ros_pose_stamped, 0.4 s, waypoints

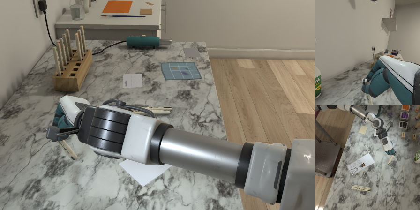R 1094 -54 144, 57 -19 -80, 22 -90 37, 1, tips 16 34 124, 16 55 125, 6 45 62, -11 43 56. Camera 858 467 575, 3 -83 -56, -100 -3 0
pose: {position: {x: 1.0938, y: -0.0543, z: 0.1438}, orientation: {x: 0.934, y: 0.164, z: 0.278, w: 0.151}}
gripper: {position: 0.0010}
thumb: {thumb_x: 0.0162, thumb_y: 0.0344, thumb_z: 0.1240}
index: {index_x: 0.0160, index_y: 0.0554, index_z: 0.1254}
middle: {middle_x: 0.0065, middle_y: 0.0453, middle_z: 0.0625}
ring: {ring_x: -0.0107, ring_y: 0.0429, ring_z: 0.0555}

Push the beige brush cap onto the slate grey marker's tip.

pose: {position: {x: 1.0977, y: -0.0235, z: 0.1291}, orientation: {x: 0.867, y: 0.391, z: 0.203, w: 0.233}}
gripper: {position: 0.0000}
thumb: {thumb_x: 0.0171, thumb_y: 0.0508, thumb_z: 0.1182}
index: {index_x: 0.0192, index_y: 0.0394, index_z: 0.1193}
middle: {middle_x: 0.0064, middle_y: 0.0446, middle_z: 0.0633}
ring: {ring_x: -0.0108, ring_y: 0.0430, ring_z: 0.0555}
